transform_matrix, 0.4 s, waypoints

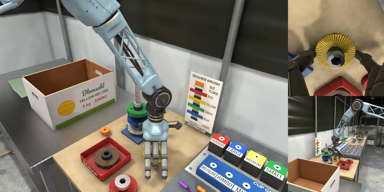R 788 95 24, -1 -2 -100, -50 -87 2, 92, tips 0 -61 176, 30 124 158, 0 55 178, -30 124 158. Camera 441 -408 664, 44 74 -51, 86 -51 0
matrix: 0.867 -0.499 -0.012 0.788 -0.499 -0.867 -0.020 0.095 0.000 0.023 -1.000 0.024; gripper: 0.092; thumb: 0.000 -0.061 0.176; index: 0.030 0.124 0.158; middle: 0.000 0.055 0.178; ring: -0.030 0.124 0.158

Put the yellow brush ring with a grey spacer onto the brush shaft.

matrix: 0.867 -0.499 -0.013 0.789 -0.499 -0.866 -0.023 0.095 0.000 0.026 -1.000 0.044; gripper: 0.075; thumb: 0.000 -0.038 0.174; index: 0.030 0.111 0.168; middle: 0.000 0.021 0.172; ring: -0.030 0.110 0.168
